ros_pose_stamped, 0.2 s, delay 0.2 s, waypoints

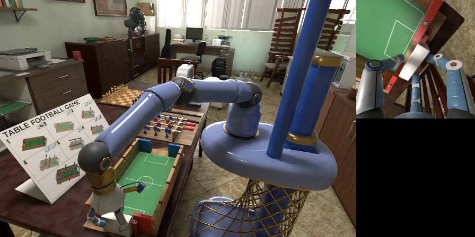R 404 507 77, 0 -11 -99, -4 99 -11, 53, tips 0 -35 147, 29 17 147, -29 17 147. Base. Camera 131 840 620, 23 -86 -45, -96 -27 3
pose: {position: {x: 0.4040, y: 0.5075, z: 0.0765}, orientation: {x: 0.022, y: -0.998, z: 0.055, w: 0.003}}
gripper: {position: 0.0526}
thumb: {thumb_x: 0.0000, thumb_y: -0.0351, thumb_z: 0.1466}
index: {index_x: 0.0290, index_y: 0.0175, index_z: 0.1466}
middle: {middle_x: -0.0291, middle_y: 0.0175, middle_z: 0.1466}
base: {forward: 0.0000, left: 0.0000, turn_left: 0.000}

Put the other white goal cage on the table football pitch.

pose: {position: {x: 0.4043, y: 0.5064, z: 0.0980}, orientation: {x: 0.021, y: -0.998, z: 0.052, w: -0.003}}
gripper: {position: 0.0480}
thumb: {thumb_x: 0.0000, thumb_y: -0.0326, thumb_z: 0.1462}
index: {index_x: 0.0275, index_y: 0.0157, index_z: 0.1462}
middle: {middle_x: -0.0276, middle_y: 0.0158, middle_z: 0.1463}
base: {forward: 0.0000, left: -0.0001, turn_left: 0.000}
